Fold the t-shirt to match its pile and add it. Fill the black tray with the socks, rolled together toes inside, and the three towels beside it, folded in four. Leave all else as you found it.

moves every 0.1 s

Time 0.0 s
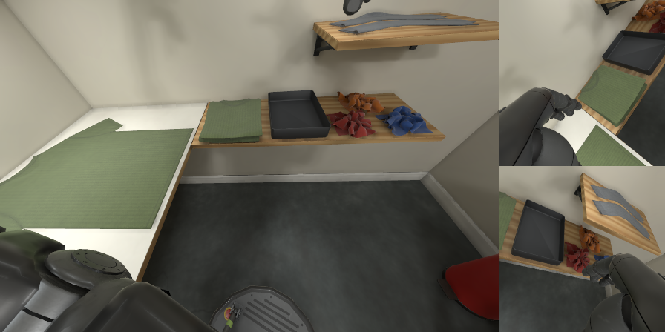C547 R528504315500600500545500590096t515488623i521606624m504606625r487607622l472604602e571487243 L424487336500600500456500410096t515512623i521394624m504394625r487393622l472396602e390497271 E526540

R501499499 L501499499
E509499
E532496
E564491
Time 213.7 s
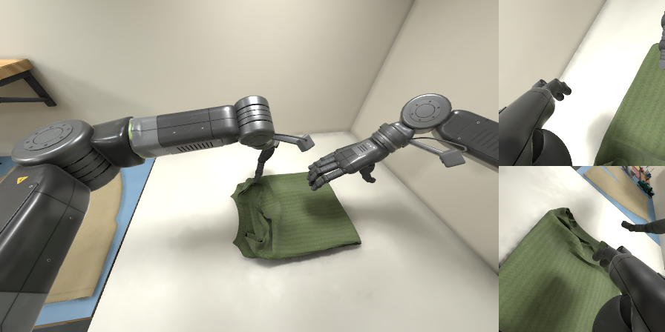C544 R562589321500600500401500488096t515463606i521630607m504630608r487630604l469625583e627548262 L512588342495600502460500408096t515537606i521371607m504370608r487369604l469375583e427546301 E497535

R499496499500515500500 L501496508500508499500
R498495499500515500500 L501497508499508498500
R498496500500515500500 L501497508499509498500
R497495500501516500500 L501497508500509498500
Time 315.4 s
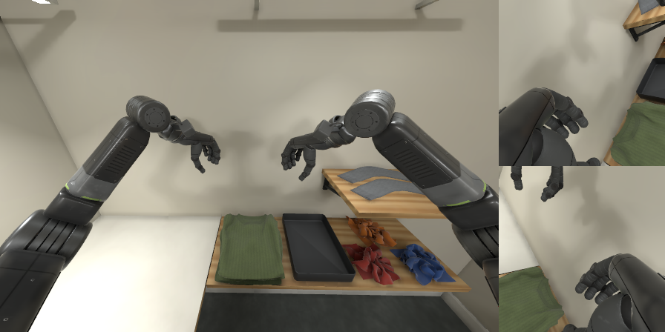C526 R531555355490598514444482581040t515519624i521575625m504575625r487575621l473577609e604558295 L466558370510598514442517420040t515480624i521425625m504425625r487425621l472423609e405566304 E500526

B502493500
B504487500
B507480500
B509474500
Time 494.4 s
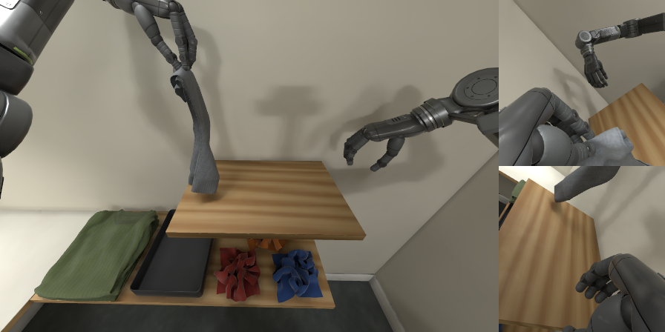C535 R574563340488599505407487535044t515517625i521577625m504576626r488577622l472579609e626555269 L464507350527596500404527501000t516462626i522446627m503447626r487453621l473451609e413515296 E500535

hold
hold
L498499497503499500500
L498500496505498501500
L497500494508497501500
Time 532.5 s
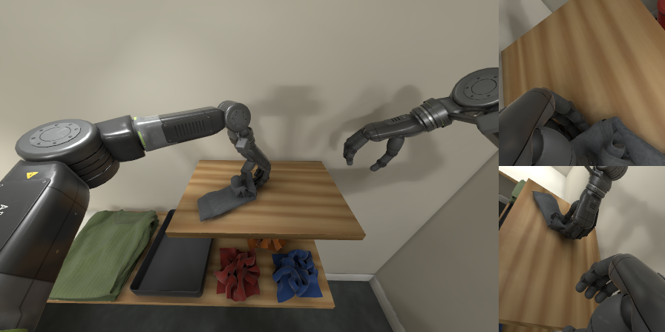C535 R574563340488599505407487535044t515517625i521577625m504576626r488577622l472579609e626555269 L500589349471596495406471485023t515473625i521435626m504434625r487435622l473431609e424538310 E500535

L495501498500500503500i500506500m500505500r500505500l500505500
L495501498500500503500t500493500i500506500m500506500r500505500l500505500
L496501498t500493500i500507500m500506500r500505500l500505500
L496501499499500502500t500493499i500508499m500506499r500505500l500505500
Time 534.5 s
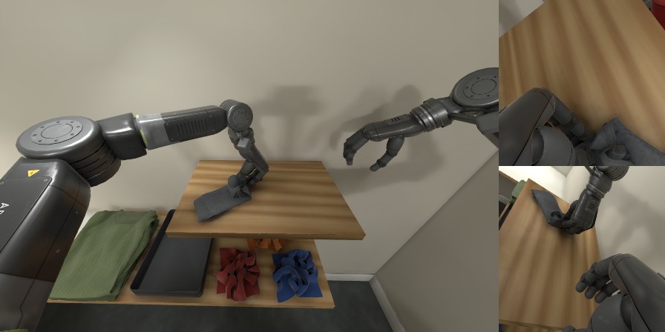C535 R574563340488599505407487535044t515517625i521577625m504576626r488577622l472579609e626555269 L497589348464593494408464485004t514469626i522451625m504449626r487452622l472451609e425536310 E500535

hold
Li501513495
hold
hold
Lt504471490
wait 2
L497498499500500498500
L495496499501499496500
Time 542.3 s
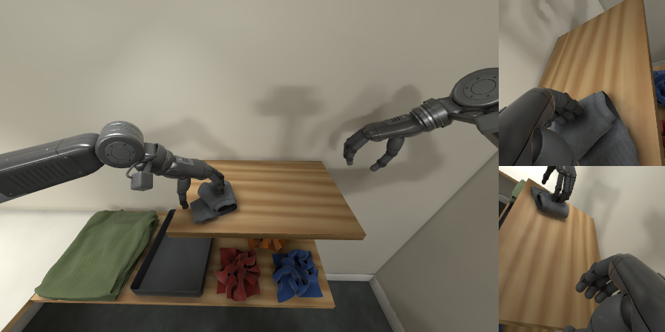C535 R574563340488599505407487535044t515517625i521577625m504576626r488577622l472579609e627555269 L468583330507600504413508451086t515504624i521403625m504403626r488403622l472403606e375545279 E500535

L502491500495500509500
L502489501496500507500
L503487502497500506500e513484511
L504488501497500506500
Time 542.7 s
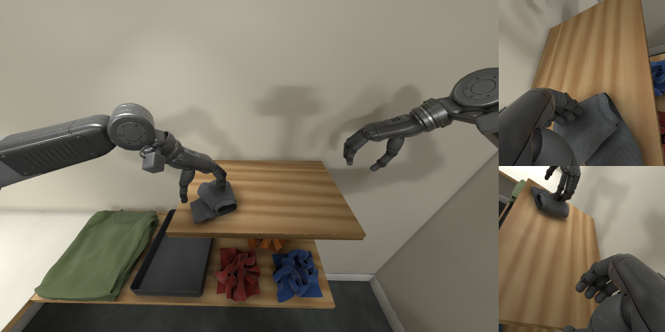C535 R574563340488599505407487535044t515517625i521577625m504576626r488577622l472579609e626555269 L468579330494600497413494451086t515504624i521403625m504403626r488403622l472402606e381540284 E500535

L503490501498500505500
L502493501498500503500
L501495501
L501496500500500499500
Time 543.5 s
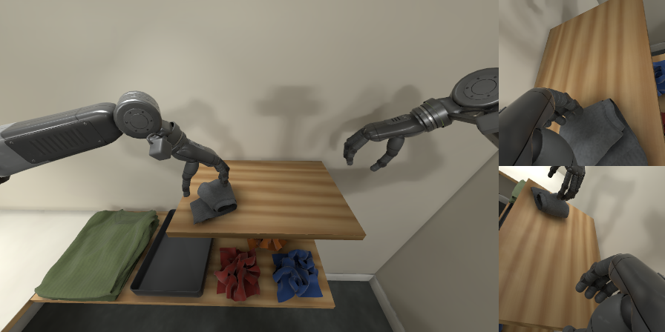C535 R574563340488599505407487535044t515517625i521577625m504576626r488577622l472579609e626555269 L470575331493600496413491451086t515504624i521403625m504403626r488403622l472402606e384537287 E500535

L501497500501500499500
L501497500
L501497500501500499500
L501497500501500499500
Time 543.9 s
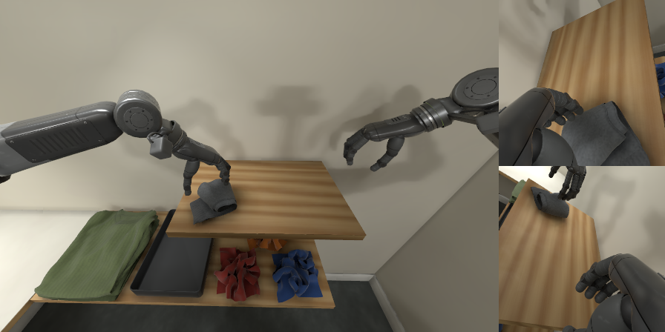C535 R574563340488599505407487535044t515517625i521577625m504576626r488577622l472579609e626555269 L471574332494600497413493451086t515504624i521403625m504403626r488403622l472402606e384537287 E500535

L501498500501500499500
L501498500501500498500
hold
L500498500
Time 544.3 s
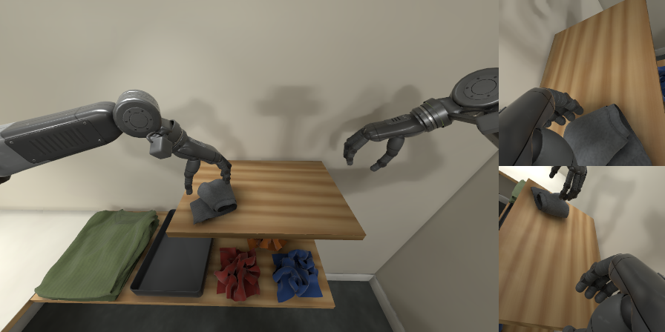C535 R574563340488599505407487535044t515517625i521577625m504576626r488577622l472579609e626555269 L472574332496600498413495451086t515504624i521403625m504403626r488403622l472402606e384537287 E500535

L500499500501500499500
L501499500
L500499499
hold
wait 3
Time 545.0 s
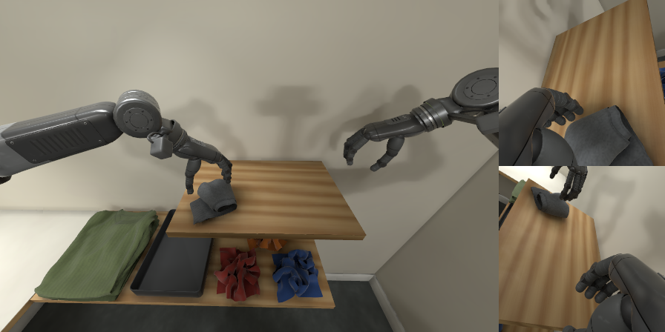C535 R574563340488599505407487535044t515517625i521577625m504576626r488577622l472579609e626555269 L472574333496600498413496451086t515504624i521403625m504403626r488403622l472402606e384537287 E500535

L498499498
hold
hold
hold
L504499501499500501500t500494500i500506500m500505500r500505500l500503502
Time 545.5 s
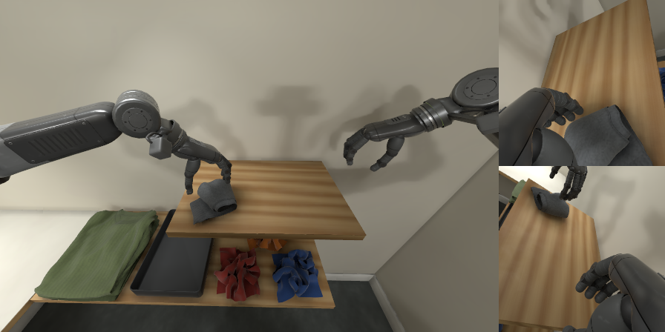C535 R574563340488599505407487535044t515517625i521577625m504576626r488577622l472579609e626555269 L472574333496600498413496451086t515504624i521403625m504403626r488403622l472402606e384537287 E500535

L508500503499501502500t500489500i500512500m500511500r500511500l500508503
L511500504498501503500t500488500i500512500m500511500r500512500l500510503
L511500504498501503500t500489500i500512500m500512500r500512500l500512502
L509500504498501503500t500489500i500512500m500512500r500512500l500509500
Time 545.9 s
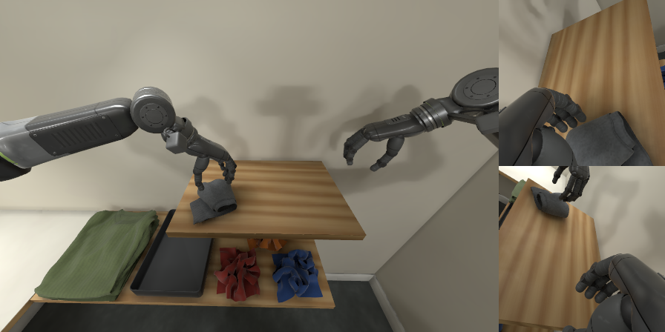C535 R574563340488599505407487535044t515517625i521577625m504576626r488577622l472579609e626555269 L476574334493600496413492452061t515491624i521416625m504415626r488415622l473415610e389536291 E500535

L508501503499501503500t500490500i500511500m500512500r500512500
L507501502499501503500t500491500i500505500m500506500r500505500l500506499
L507501502499501503500t500498500i500504500m500504500r500504500l500502499
L506502501498501503500t500497500i500502500l500503500
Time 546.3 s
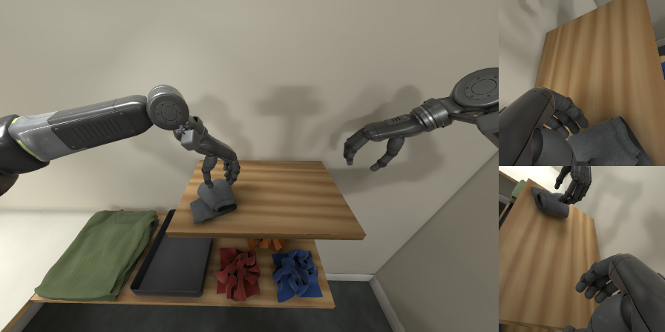C535 R574563340488599505407487535044t515517625i521577625m504576626r488577622l472579609e626555269 L479575336488599494412486454040t515481625i521427625m504426626r488426622l473424609e394534295 E500535

L505502501498501503500m500502500
L504503501498500503500t500491498i500505499m500503499
L503504500498500504500t500498500i500501500m500501500
L503506500498500505500i500499500m500499500
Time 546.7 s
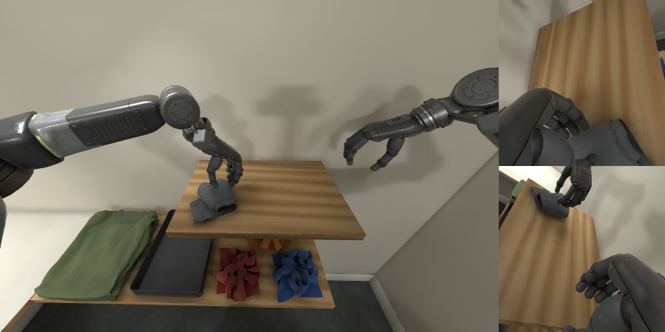C535 R574563340488599505407487535044t515517625i521577625m504576626r488577622l472579609e626555269 L481577336483598491413480455032t515476624i521430625m504429625r488427622l473425610e398534297 E500535

L503507500497500506500t500503501m500499500
L503509500497500506500e513495507
L502510500497500506500
L501510499498500505500
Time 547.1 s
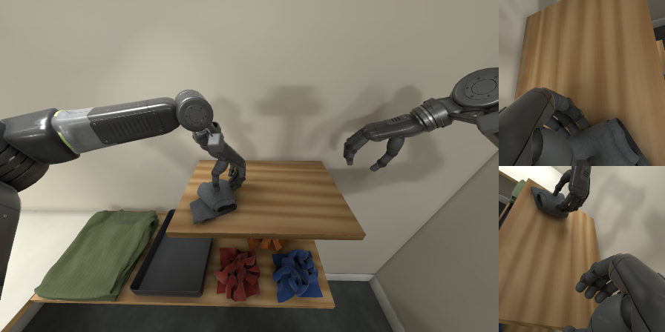C535 R574563340488599505407487535044t515517625i521577625m504576626r488577622l472579609e626555269 L482581337474596487415471456036t515478625i521428625m504428625r488427622l473425610e403532300 E500535

L500510499498500504500
L499511499
L499511499499500501500
L499511499
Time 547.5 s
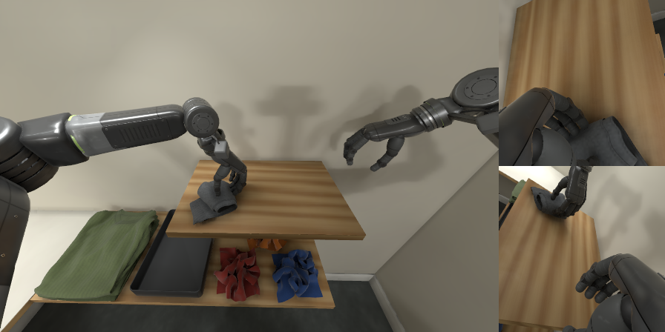C535 R574563340488599505407487535044t515517625i521577625m504576626r488577622l472579609e626555269 L482585337472595485416468456036t515478625i521428625m504428625r488427622l473425610e405533301 E500535

L499511499500500501500
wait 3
Lm500499500
hold
Lt500501500
L499501499m501499501
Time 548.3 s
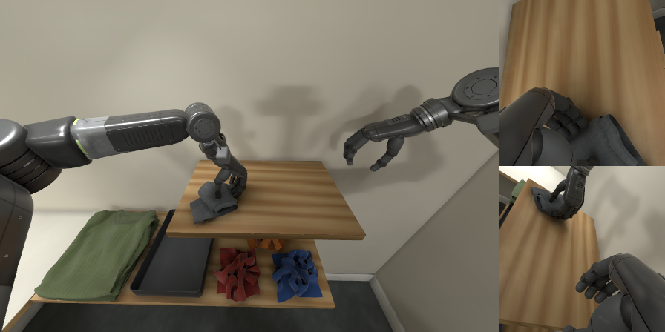C535 R574563340488599505407487535044t515517625i521577625m504576626r488577622l472579609e626555269 L482588337471594485416467456036t515479625i521428625m504428625r488427622l473425610e405535302 E500535

Li501500501
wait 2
Lt499500500
hold
Li500499499r499499500
Lm499500500
hold
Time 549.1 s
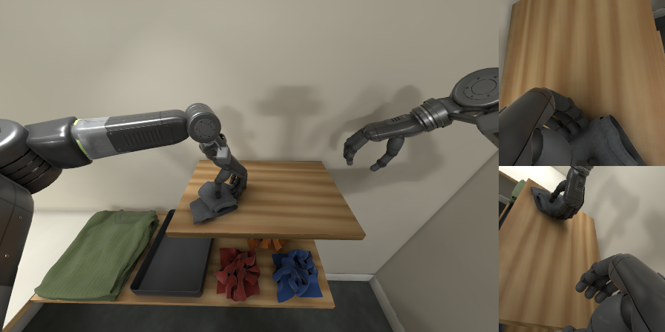C535 R574563340488599505407487535044t515517625i521577625m504576626r488577622l472579609e626555269 L483588337471594485416467456037t514479624i522427625m504428625r487427622l473425610e405535302 E500535

hold
Lt500500499i499500500
Lm500499500r501500500
L498500498t501497500i500502500m500503500r501503500l500502500
L497500498499500502500i500504500m500505500r501505500l500504500
L496500497497500505500r500505500
L496501497497500506500t500496500i500504500m500505500r500505500l500504500
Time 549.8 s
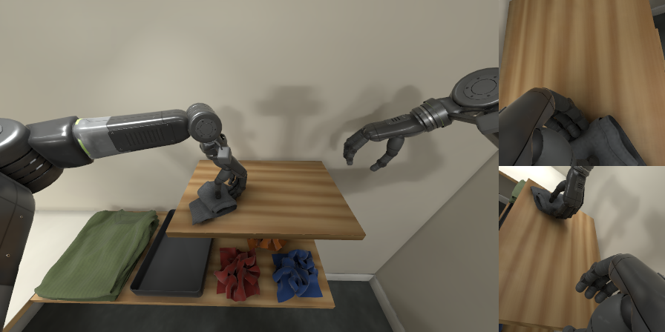C535 R574563340488599505407487535044t515517625i521577625m504576626r488577622l472579609e626555269 L482588336468593483417464457031t515477624i521430625m504432625r488431622l473428610e406534302 E500535

L496501497497501506500t500495500i500504500m500505500r500505500l500505500
L496501498497501506500i500504500m500505500r500505500
L496500498497500505500t500495500i500504500m500505500r500505500l500505500
L496500497498500504500t500495500i500504500m500505500r500505500l500505500
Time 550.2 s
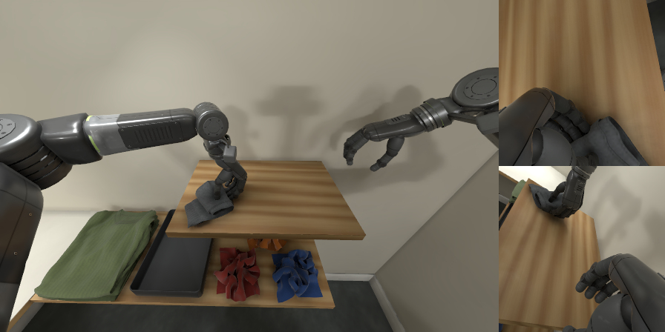C535 R574563340488599505407487535044t515517625i521577625m504576626r488577622l472579609e626555269 L481588336461590480420456459024t515474625i521434625m504437625r488436622l473433610e409533304 E500535

L496500497498500504500t500495500i500504500m500505500r500505500l500506500
L496500497498500503500t500494500i500504500m500505500r500505500l500506500
L496500497498500503500t500493500i500505500m500506500r500505500l500506500
L496500497499500503500t499493499i500505500m500506499r500505500l500506500
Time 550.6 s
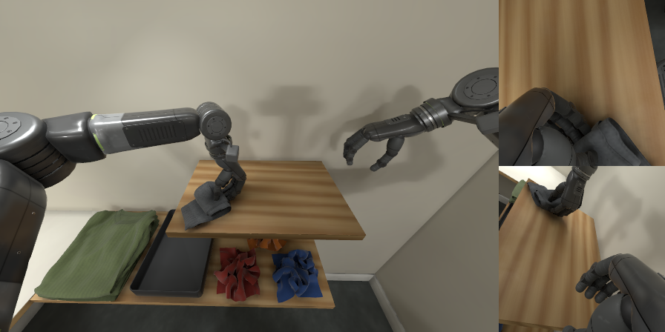C535 R574563340488599505407487535044t515517625i521577625m504576626r488577622l472579609e626555269 L479588335456587477422451461015t516470625i521438625m504442626r488443622l472441610e411533304 E500535

L497500498499500503500t499491499i500505500m500506499r500505500l500506500
L497500498t500496499i500506500m501507499r500505500l500506500
Lt500496499i500507500r500505500l500506500
Li500508499m500507499r500506500l500505499
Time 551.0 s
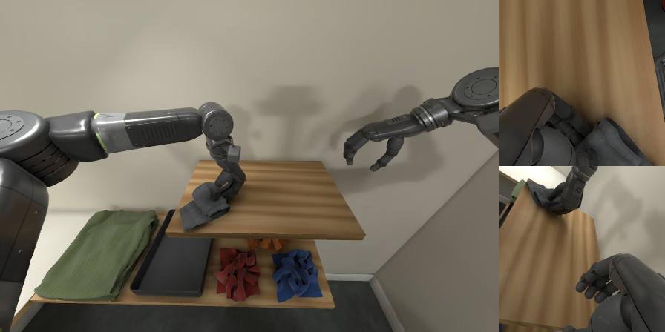C535 R574563340488599505407487535044t515517625i521577625m504576626r488577622l472579609e626555269 L479589335454586476424448461010t515470626i521443626m504447626r488449622l472448610e411532304 E500535

Li500508499m500507499
Li500508498
Lt500492499i500504499m501503499
Lt501483496i499507497m501505497
Lt502475493i499510496m501507496
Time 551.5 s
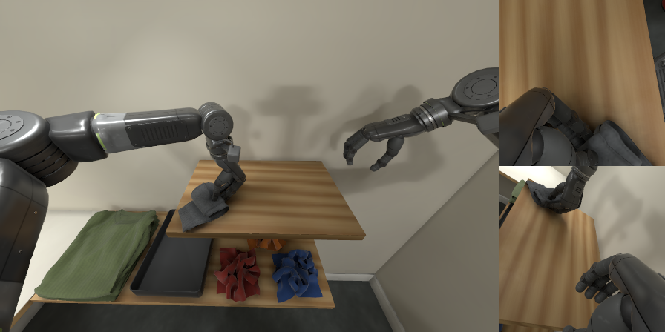C535 R574563340488599505407487535044t515517625i521577625m504576626r488577622l472579609e626555269 L479589335454586476424448461006t515471626i521448626m504450627r488453622l472451609e411532304 E500535

Lt502471490i499513495m500508496
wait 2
Lm501509495
Lt502472490
L499500499
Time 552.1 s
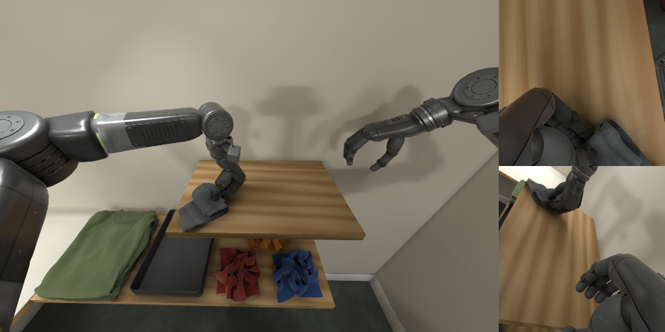C535 R574563340488599505407487535044t515517625i521577625m504576626r488577622l472579609e626555269 L479589335454586476424448461005t516469626i523448626m502450626r488453622l472451609e411532304 E500535

hold
Li497514495
hold
Lm502509496
Li498513495
L498498498501500498500t502471490
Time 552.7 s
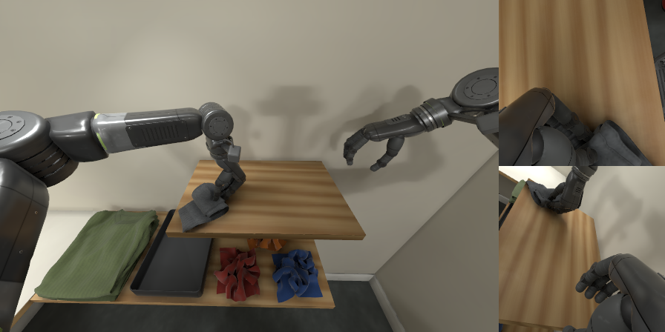C535 R574563340488599505407487535044t515517625i521577625m504576626r488577622l472579609e626555269 L479589335454586476424448461004t515469626i522449626m502450627r488453622l472451609e412533304 E500535

L497495498502499496500
L495492497504499492500
L493489496506499489500i497513495
L492487495507499487500
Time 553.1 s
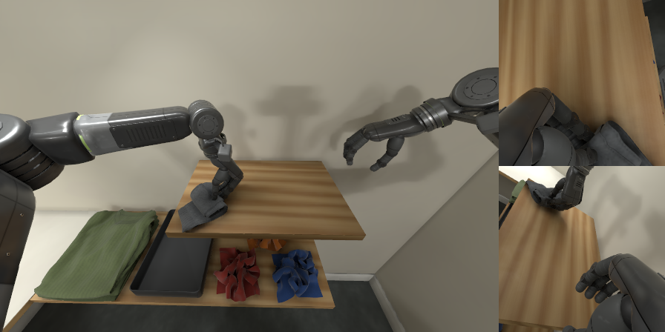C535 R574563340488599505407487535044t515517625i521577625m504576626r488577622l472579609e626555269 L478587334461589479421455459004t515469626i522449626m503450627r488453622l472451609e405533301 E500535

L492486495508498487500
L492486495507498487500e472502482
L492487495507498488500
L491486495506498489500
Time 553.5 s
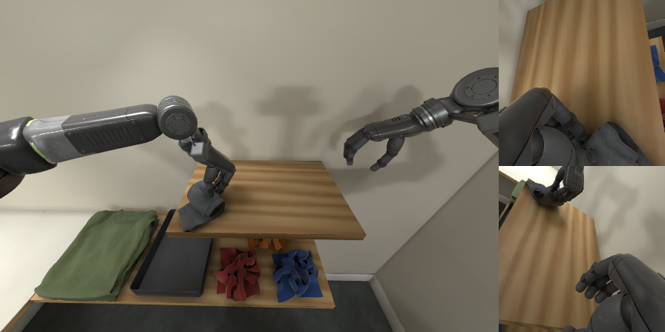C535 R574563340488599505407487535044t515517625i521577625m504576626r488577622l472579609e626555269 L476581333479597489415477453004t514468626i518448626m502450627r488453622l472451609e394534295 E500535

L491486495505498491500
L490485494504497493500
L490485493504497493500i501515494
L489484493504498493500
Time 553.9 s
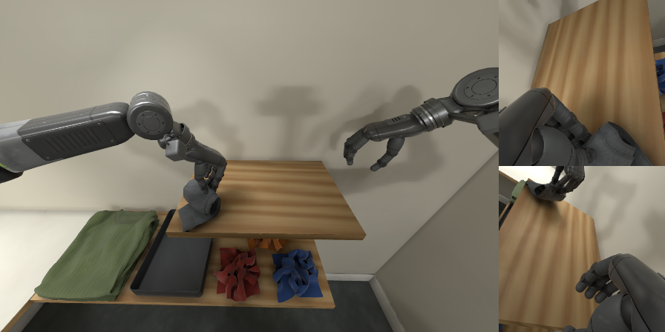C535 R574563340488599505407487535044t515517625i521577625m504576626r488577622l472579609e626555269 L473576331491599495415489449004t514468626i519448626m502450627r488453622l472451609e386535289 E500535

L489485493504498493500
L489486493504498493500
L489486493504497493500
L488488493504497494500
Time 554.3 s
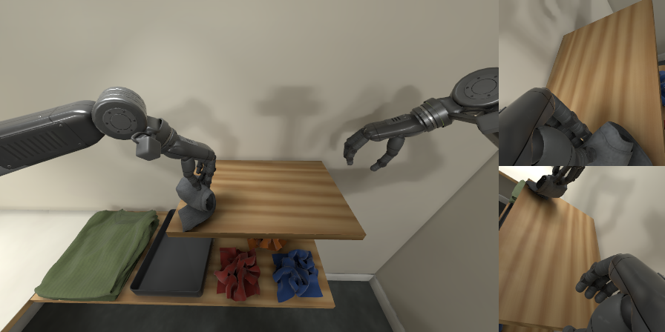C535 R574563340488599505407487535044t515517625i521577625m504576626r488577622l472579609e626555269 L470571330499600500416499446004t515467626i520448626m502450627r488453622l472451609e380537282 E500535

L488489492504496495500
L487489492503496495500
L487490491503495496500
L487491492502495496500
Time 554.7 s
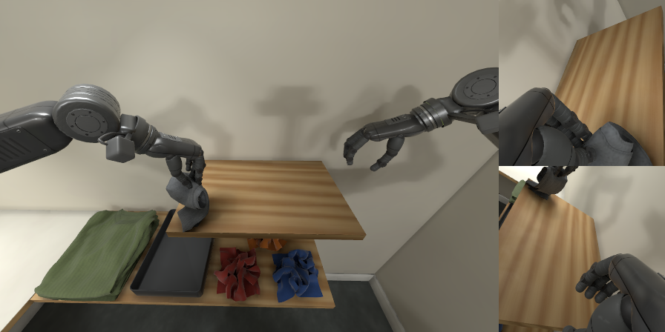C535 R574563340488599505407487535044t515517625i521577625m504576626r488577622l472579609e626555269 L465566327507600505420509441004t515467626i520447626m502450627r488453622l472451609e374539275 E500535

L489492493502496497500
L490494494502497498500
L492495495502498498500
L495497496
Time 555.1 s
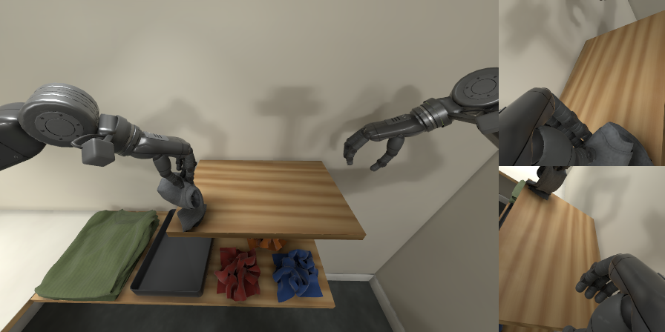C535 R574563340488599505407487535044t515517625i521577625m504576626r488577622l472579609e627555269 L461564325510599509423513438004t514467626i520447626m502449627r488453622l472451609e371541270 E500535

hold
hold
L500499499500499500500
hold
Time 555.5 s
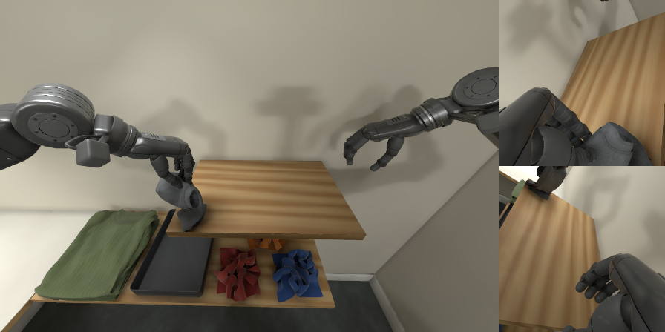C535 R574563340488599505407487535044t515517625i521577625m504576626r488577622l472579609e627555269 L461564325511599509424514437004t514467626i520447626m502449627r488453622l472451609e371541269 E500535

hold
L494493499500499500500
L489487500500497500500
L482482500500495500500e496495489
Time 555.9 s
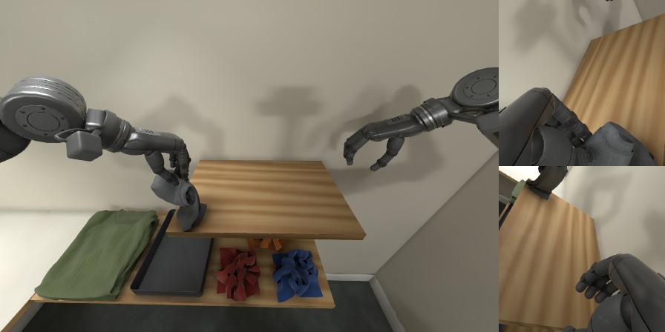C535 R574563340488599505407487535044t515517625i521577625m504576626r488577622l472579609e626555269 L458561325510599509425514435004t514467626i520448626m502449628r488453622l472451609e370541268 E500535

L478482500500494500500
L473486501501493500500
L471493503501492500500
L468498504501491499500
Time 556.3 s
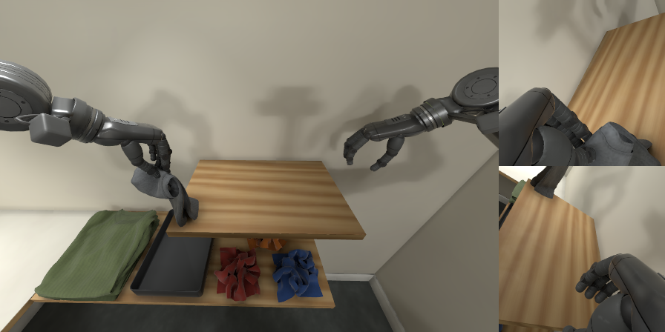C535 R574563340488599505407487535044t515517625i521577625m504576626r488577622l472579609e627555270 L448557326510599511432514428004t514467626i520448626m502449628r488453622l472451609e367541262 E500535

L466499506501491499500
L463500507501491500500
L463500508500492500500
L465500508501492500500
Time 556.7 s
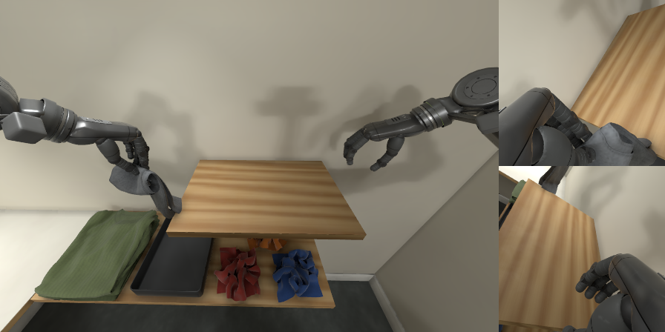C535 R574563340488599505407487535044t515517625i521577625m504576626r488577622l472579609e627555270 L433557329509599513441516421004t513467625i520448626m502449628r488453622l472451609e364545255 E500535

L468500510501491499500
L473500510501491500500
L478501510501492500500
L484503511501493500500
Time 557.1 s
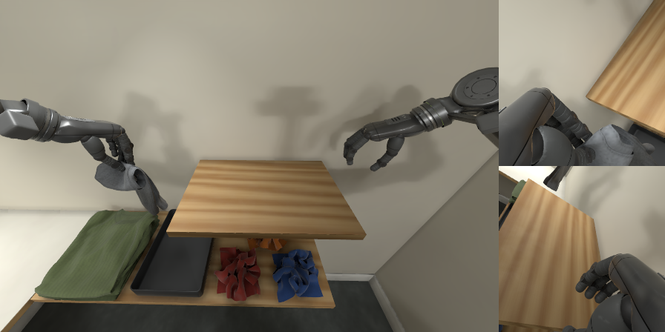C535 R574563340488599505407487535044t515517625i521577625m504576626r488577622l472579609e627555270 L424557333508599515450517415004t513467625i520448626m502449628r488453622l472451609e363548251 E500535

L488507512501494499500
L492513513501495500500
L493519514501496500500
L493526516501497500500
